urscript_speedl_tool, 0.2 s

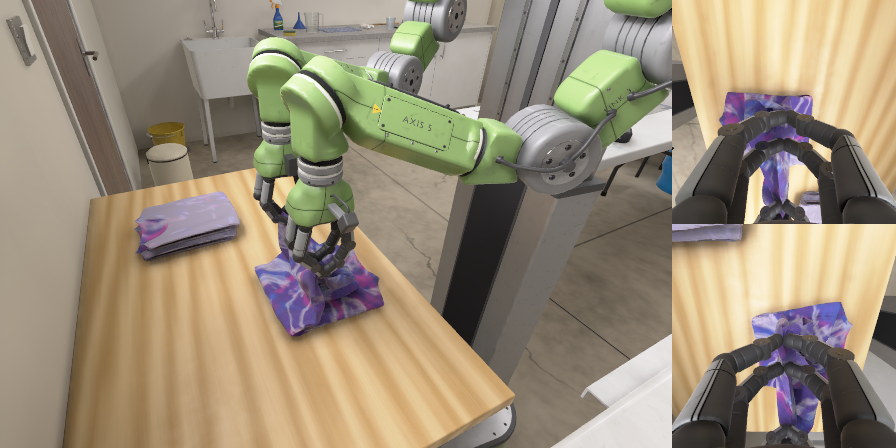R -91 376 580, -2 100 -1, 89 2 45, 0, tips 19 -7 144, 18 7 144, -18 7 143, -18 -7 143. L -20 376 440, -1 100 -1, -90 -2 -45, 0, tips 18 7 144, 18 -3 142, -18 -5 143, -18 5 143. Base. Camera 518, 1 57 82, 100 -1 0

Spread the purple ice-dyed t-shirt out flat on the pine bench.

speedl(in_tool([-0.002, -0.057, -0.025, -0.09, 0.00, 0.00]), a=5) # right
rq_move(255) # right
set_thumb([0.000, 0.000, 0.000]) # right
set_index([0.000, 0.000, 0.000]) # right
set_middle([0.000, 0.000, 0.000]) # right
set_ring([0.000, 0.000, 0.000]) # right
speedl(in_tool([0.001, 0.056, -0.027, 0.09, -0.01, 0.00]), a=5) # left
rq_move(255) # left
set_thumb([0.000, 0.000, 0.000]) # left
set_index([0.000, 0.000, 0.000]) # left
set_middle([0.000, 0.000, 0.000]) # left
set_ring([0.000, 0.000, 0.000]) # left
set_base([0.000, 0.000, 0.00])
